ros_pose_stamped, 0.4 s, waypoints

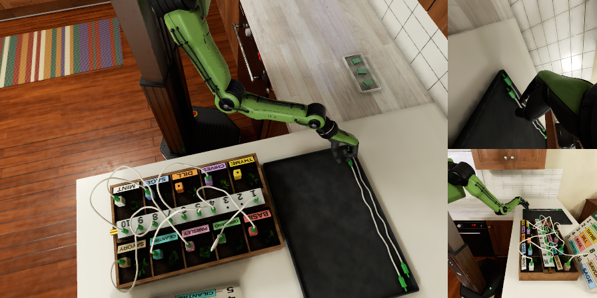R 657 -377 966, 22 -53 -82, 96 24 10, 5, tips 15 32 124, 15 61 126, 6 44 75, -10 40 66. Base. Camera 311 -845 1934, -8 42 -90, 99 14 -2
pose: {position: {x: 0.6570, y: -0.3767, z: 0.9664}, orientation: {x: 0.598, y: 0.744, z: -0.143, w: 0.262}}
gripper: {position: 0.0054}
thumb: {thumb_x: 0.0151, thumb_y: 0.0320, thumb_z: 0.1242}
index: {index_x: 0.0154, index_y: 0.0612, index_z: 0.1256}
middle: {middle_x: 0.0065, middle_y: 0.0435, middle_z: 0.0745}
ring: {ring_x: -0.0099, ring_y: 0.0403, ring_z: 0.0663}
base: {forward: 0.0000, left: 0.0000, turn_left: 0.000}

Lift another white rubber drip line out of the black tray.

pose: {position: {x: 0.6951, y: -0.3769, z: 0.9539}, orientation: {x: 0.576, y: 0.761, z: -0.162, w: 0.250}}
gripper: {position: 0.0058}
thumb: {thumb_x: 0.0153, thumb_y: 0.0316, thumb_z: 0.1248}
index: {index_x: 0.0151, index_y: 0.0616, index_z: 0.1256}
middle: {middle_x: 0.0065, middle_y: 0.0434, middle_z: 0.0745}
ring: {ring_x: -0.0099, ring_y: 0.0403, ring_z: 0.0664}
